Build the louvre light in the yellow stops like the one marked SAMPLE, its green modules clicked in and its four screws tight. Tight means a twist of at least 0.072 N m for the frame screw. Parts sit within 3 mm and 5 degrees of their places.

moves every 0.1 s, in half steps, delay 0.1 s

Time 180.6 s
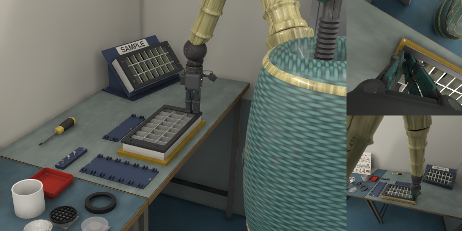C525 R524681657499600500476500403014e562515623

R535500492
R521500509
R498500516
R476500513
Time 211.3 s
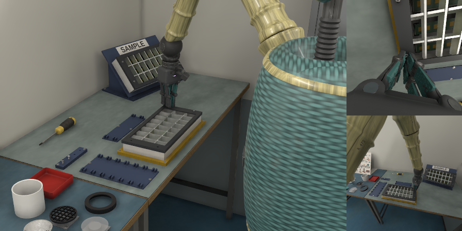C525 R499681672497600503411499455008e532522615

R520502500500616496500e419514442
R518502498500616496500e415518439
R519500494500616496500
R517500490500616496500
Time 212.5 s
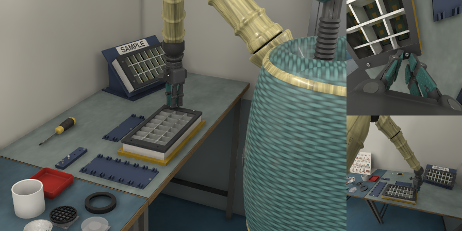C525 R504681671503600503430500571017e513526600

R485498506500384500500
R484498502500384500500
R484498498500384502500
R484498496500386502500
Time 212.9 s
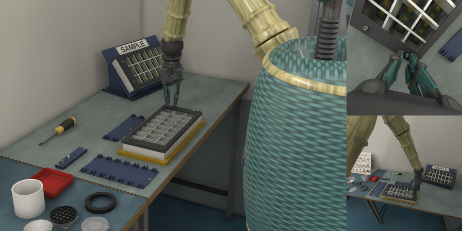C525 R501681672500600504401501489017e529522612

R487498494500386500500
R487500488500384500500
R490500487500384500500
R494502485500386502500
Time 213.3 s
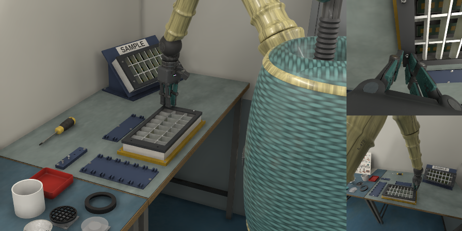C525 R498681670497600502446500416017e544522623

R496504485500390502500
R498502488500410500500
R501504490500440500483
R500504496500490500500
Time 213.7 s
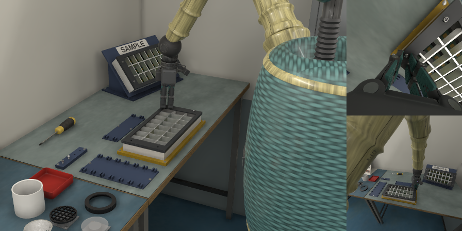C525 R497681668496600500517500402017e557524632

R501504504500540500500
R501502510500582500500
R504502515500608500500
R508502515500618498500
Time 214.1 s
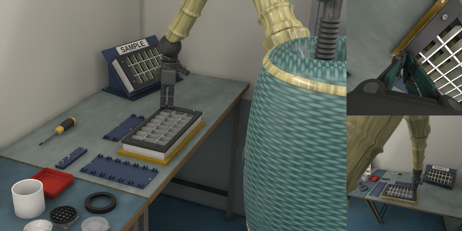C525 R497681669496600500480499402007e548522626

R510502513502618498500
R515502512502618496500
R517502508500620496500
R520502504500620496500
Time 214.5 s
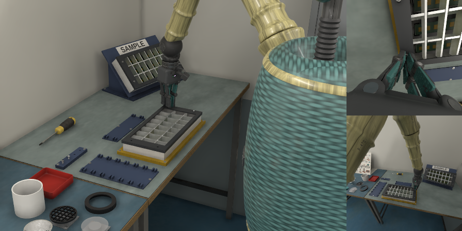C525 R499681672497600503412499453007e533522615

R520502502502618496500
R520500498502618496500
R519500494500620496500
R517500492500620496500
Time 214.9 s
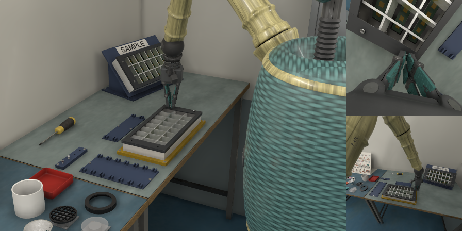C525 R502681672500600503408499540007e517525603

R515500490500614496500
R511500489500594496500
R509500491500568496500
R507500495500538496500
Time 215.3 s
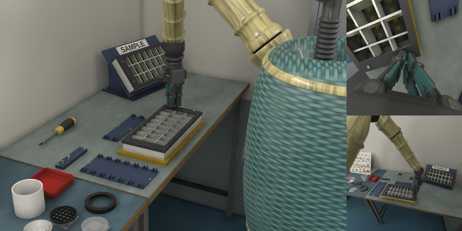C525 R504682669502600501461500592007e503530593

hold
hold
R504498502500478498510
R501498506500448498500
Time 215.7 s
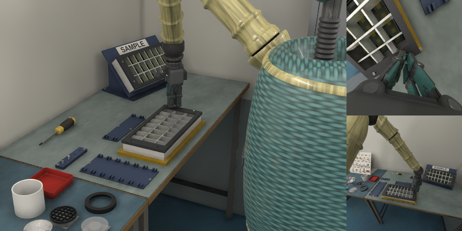C525 R504682669503600501468500595007e503531593

R499496510500418498500
R493496511500396500500
R487498508500388500500
R485498504500384500500
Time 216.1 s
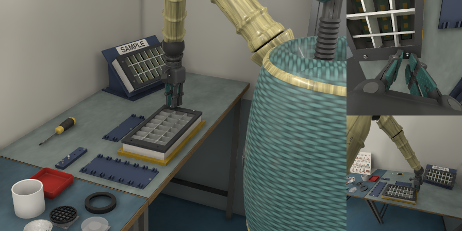C525 R503681671502600503416500554018e516525603

R484498502500384502500
R484498500500386502500
R484500496500386500500
R485500492500384500500
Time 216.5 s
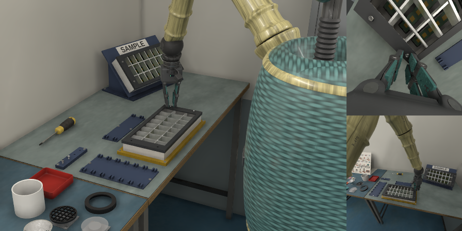C525 R500681672499600504405500468018e532521614

R487498488500384502500
R492498487500384502500
R494502485500386500500
R494504485500390500500
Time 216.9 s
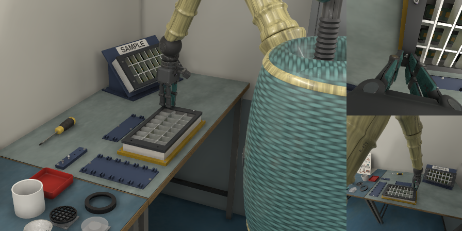C525 R497681670496600502466500406018e548522626

R498502488500410500500
R501504492500438502482
R500504498500490502500
R501504504500542500500
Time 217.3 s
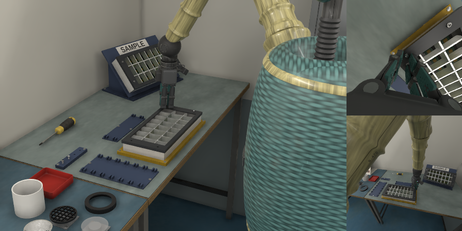C525 R497681667496600499522500402012e556524632

R501502510500580498500
R502502514500606498500
R508502515502618500500
R510502513502620498500
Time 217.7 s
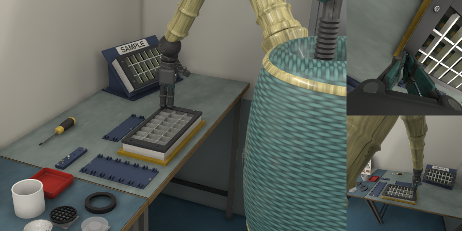C525 R497681670496600501449499414008e544522623

R515502510502620498500
R517502508502618498500
R520502504500618496500
R520502502500618496500
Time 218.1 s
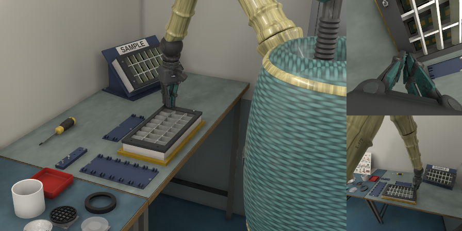C525 R500681672498600503403499474008e528522612

R520500498500620496500
R519500494502620496500
R517500490502618496500
R515500490500614496500
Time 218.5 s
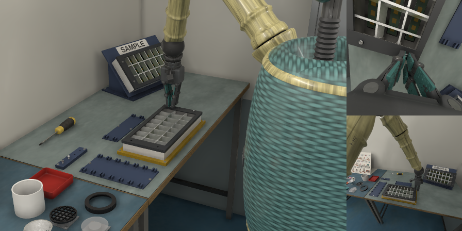C525 R503682671501600503420499560008e512526599

R511500489500594496500
R507500491500568496500
R505500495500538498500
hold
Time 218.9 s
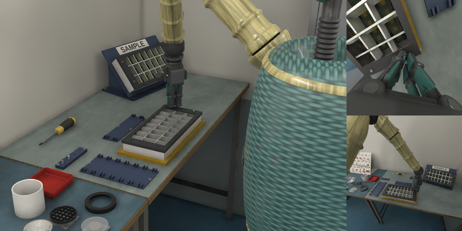C525 R504682669503600501470500595007e501532592

hold
R502500500500502498512
hold
hold
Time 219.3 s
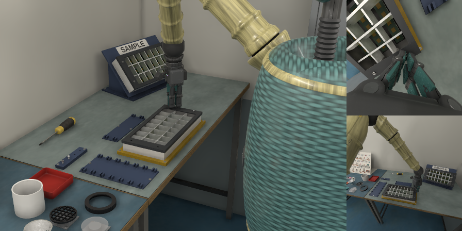C525 R504681669504600501471500596013e501532591

hold
R498498498500498500500
R484484484500488500500
R466470466500474500500
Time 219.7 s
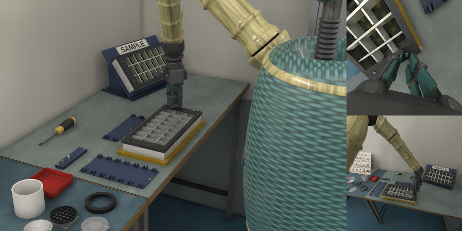C525 R504681669504600501469500595020e501531590

R443474441500456500500
R423486424500440500500
R413496419500434500500
R411498418500432500500
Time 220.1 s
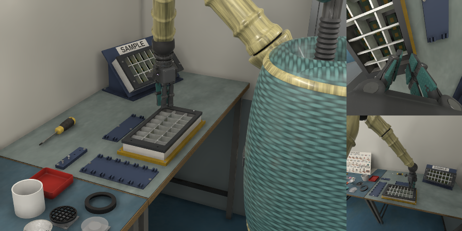C525 R487677653503600503431500573020e502525578

R412498416500432500500
R412498414500432502500
R412500414500432502500
R412500416498432500500
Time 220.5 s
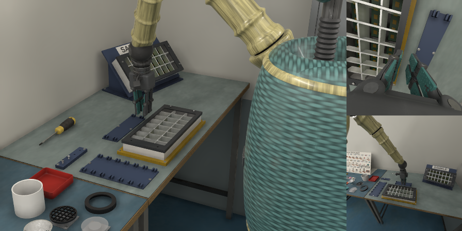C525 R468677634501600505404500528020e501522569

R412500416498432500500
R412498416498432502500
R412498416500432502500
R412500416500432502500
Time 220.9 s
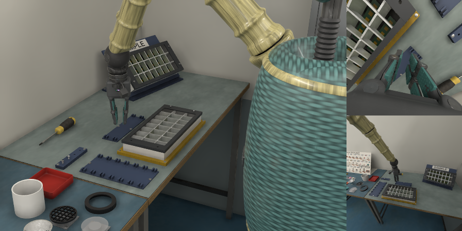C525 R448677615500600505403501475020e499522562

R412500414498432502500
R412500416498434500500
R411500418500434500500
R412502416498434502500
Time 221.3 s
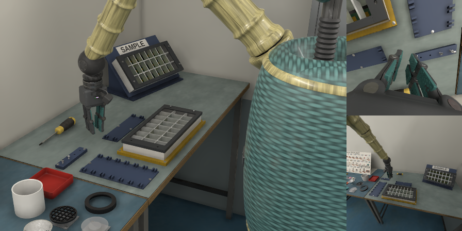C525 R428677596498600504428501430020e496525558

R421514424498440502500
R435528440500450502500
R462536465500470502500
R488538486
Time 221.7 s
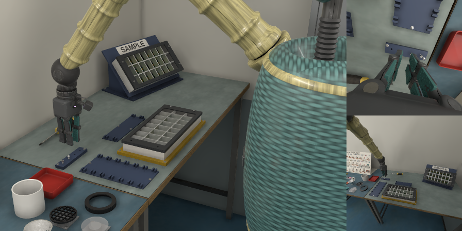C525 R415681583497600503457501410020e490532558

R502524500498500502500
hold
R500498502500500500500
hold
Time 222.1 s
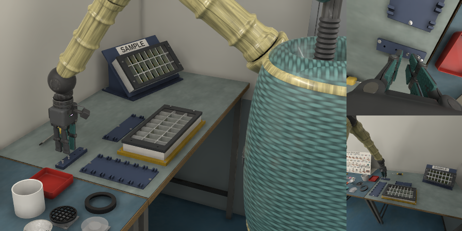C525 R415685583496600502459500409020e489534559

hold
R502500500
hold
R502500500
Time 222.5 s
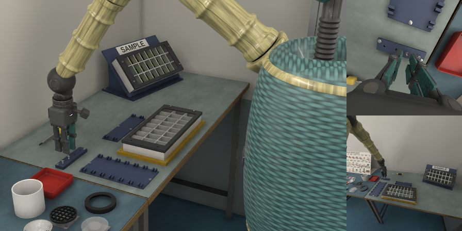C525 R415685583496600502459500409020e489534559

R502500500
hold
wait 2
R498512498
R497524496
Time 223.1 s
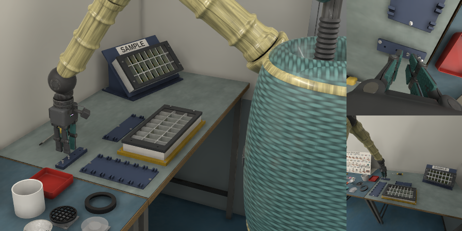C525 R415686583496600502459500409020e488534559

R495528495498500500500
R497524496498500500480
R498512498
hold
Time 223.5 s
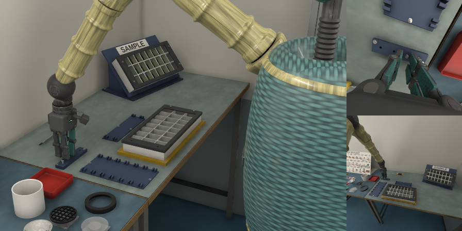C525 R414691582497600501459500409008e486538561

hold
R500498498
R500484500
R500464500
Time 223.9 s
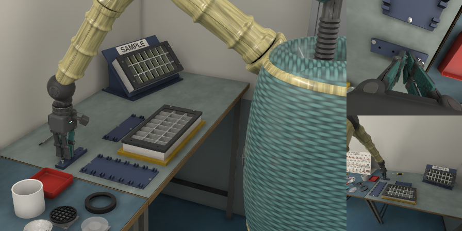C525 R414691582497600501459500409008e486537560

R502440498
R512426501500494500500
R547438510500472500500
R588460519500448500500
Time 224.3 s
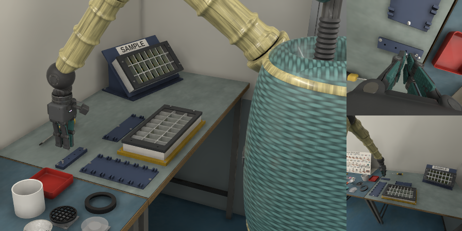C525 R416677583496600501464500407008e495527562

R610480524500438500500
R616492524500434498500
R614500524500432498500
R614502524500432498500
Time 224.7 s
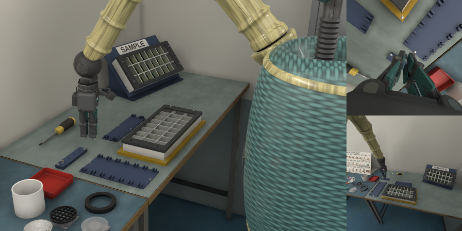C525 R443674589496600499517500402008e512516578

R608502523500438500500
R594504520500446500500
R567512512500462498500
R537518507500478498500
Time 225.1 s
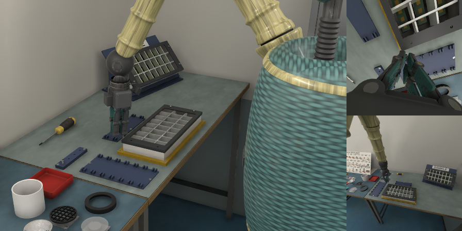C525 R462674593495600498553501415008e524512591

R516512504500490498500
hold
hold
hold
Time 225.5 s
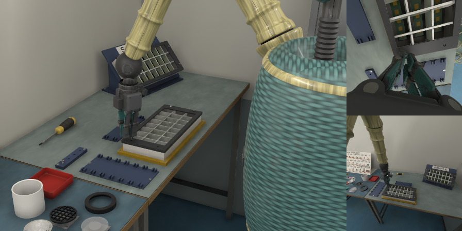C525 R465677594497600498558500419008e525513593

hold
hold
R498500498
hold
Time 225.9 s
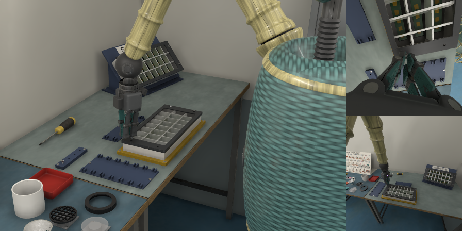C525 R465677593497600498558500419008e524513593

hold
hold
R500500500
R498502500500498500500
R496504500
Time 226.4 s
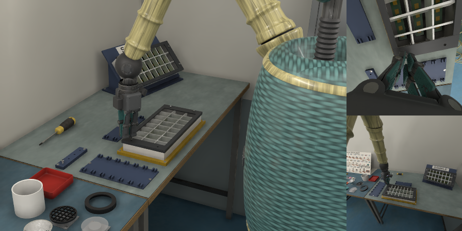C525 R465677594497600498559500419008e524513593

R498506500
R500506500
R500506500
R500508498
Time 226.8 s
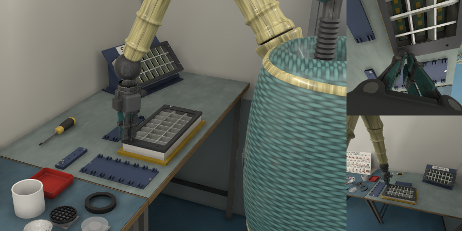C525 R465679594497600497559500419008e523514593

R500510498
R500510500
R500508500
R500508500
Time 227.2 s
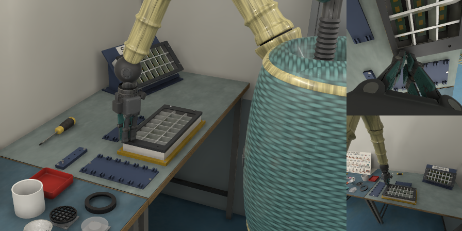C525 R464681594497600497559500419008e521516593

R500508498
R500506498
R500504500
R500500500
